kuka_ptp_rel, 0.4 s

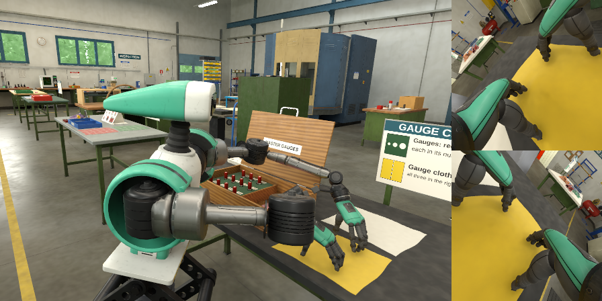R joints 99 2 -105 89 -124 89 -66, 496 85 19, 0 1 -100, 92 -38 0, 94, tips 15 -8 124, 21 101 125, 4 101 125, -13 101 122, -28 101 104. L joints 93 46 -97 70 121 -54 -55, 607 202 20, 0 0 -100, -39 92 0, 93, tips 15 8 124, 21 -100 126, 4 -101 126, -13 -101 122, -27 -100 105. Torso joints 228. Base. Camera 257 -743 573, -9 96 -25, 99 10 3

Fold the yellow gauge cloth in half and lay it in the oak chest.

R: PTP_REL {A1 -0.31, A2 -0.13, A3 -0.30, A4 -0.30, A5 -0.25, A6 -0.31, A7 0.09}
R: GRIP(93.6)
L: PTP_REL {A1 -0.45, A2 -0.16, A3 0.09, A4 -0.35, A5 0.03, A6 0.20, A7 -0.37}
L: GRIP(93.1)
